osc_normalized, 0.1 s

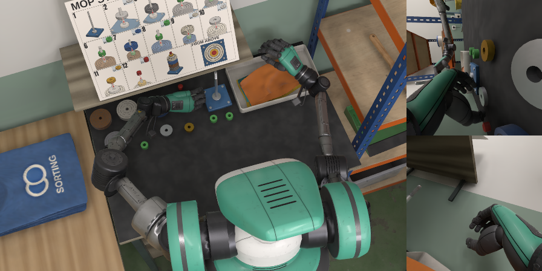R 710 -119 134, 62 71 -34, 27 21 94, 20, tips 15 29 124, 21 64 125, 4 65 125, -12 64 122, -28 67 109. L 634 147 25, 70 -32 -64, 35 93 -9, 53, tips 15 -13 124, 21 -81 125, 4 -81 125, -12 -81 122, -27 -83 109. Base. Camera -278 143 1709, 41 -1 -91, -12 -99 -4

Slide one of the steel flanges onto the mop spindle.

[0.000, 0.000, 0.000, 0.000, 0.000, 0.000, 0.58, 0.000, 0.000, 0.000, 0.000, 0.000, 0.000, 0.000, 0.000, 0.000, 0.000, 0.000, 0.000, 0.000, 0.000, 0.000, 0.001, 0.002, -0.019, 0.000, 0.000, 0.000, -0.10, 0.000, 0.000, 0.000, 0.000, 0.000, 0.000, 0.000, 0.000, 0.000, 0.000, 0.000, 0.000, 0.000, 0.000, 0.000, 0.000, 0.000, 0.000]
